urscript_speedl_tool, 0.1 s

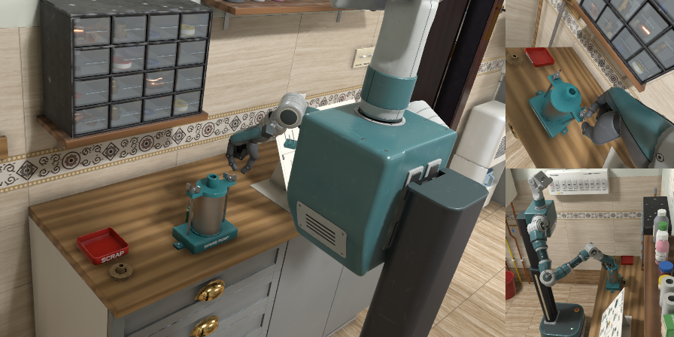R 65 659 1231, 0 100 1, -92 0 39, 1, tips 16 35 122, 17 59 123, 6 43 73, -10 40 65, -21 39 59. Base. Camera 1721, 7 47 88, 99 -15 0

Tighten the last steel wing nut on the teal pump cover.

speedl(in_tool([0.002, 0.045, 0.018, 0.01, 0.00, -1.36]), a=5)
rq_move(235)
set_thumb([-0.015, -0.152, 0.029])
set_index([-0.022, 0.125, 0.028])
set_middle([0.000, 0.000, 0.016])
set_ring([0.000, -0.001, 0.016])
set_little([-0.001, 0.000, 0.016])
set_base([0.000, 0.000, 0.00])
